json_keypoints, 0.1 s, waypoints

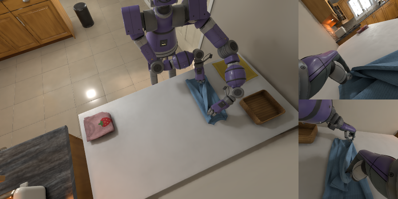R 286 260 871, 0 33 -95, 95 -29 -10, 0, tips 4 55 116, 20 35 116, 6 46 63, -11 43 56. L 540 239 840, 13 -28 -95, -37 88 -31, 0, tips 15 -40 123, 17 -55 125, 7 -45 63, -10 -43 56. Base. Camera 888 -149 1833, -47 -2 -88, 13 99 -9
{"right": {"points": [286.5, 221.1, 984.2, 276.6, 263.0, 871.7, 295.6, 257.2, 869.7], "thumb": [4.5, 55.5, 116.3], "index": [19.9, 35.5, 115.9], "middle": [6.4, 46.5, 62.7], "ring": [-10.5, 43.3, 56.2]}, "left": {"points": [524.5, 272.4, 954.2, 536.7, 247.4, 837.0, 544.0, 229.9, 843.2], "thumb": [15.5, -40.4, 122.8], "index": [16.6, -55.4, 124.5], "middle": [6.9, -45.0, 63.1], "ring": [-10.0, -43.4, 55.6]}, "base": [0.0, 0.0, 0.000]}

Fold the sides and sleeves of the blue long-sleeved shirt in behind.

{"right": {"points": [287.4, 212.0, 979.8, 275.9, 255.8, 868.2, 294.2, 248.5, 865.2], "thumb": [19.2, 74.0, 105.8], "index": [22.6, 25.4, 108.7], "middle": [6.4, 44.8, 63.4], "ring": [-10.8, 42.6, 56.2]}, "left": {"points": [524.8, 272.0, 954.1, 536.8, 247.0, 836.9, 544.2, 229.5, 843.1], "thumb": [19.7, -71.4, 106.3], "index": [22.5, -24.5, 106.1], "middle": [6.9, -45.1, 63.1], "ring": [-10.0, -43.5, 55.6]}, "base": [0.3, 0.0, 0.000]}
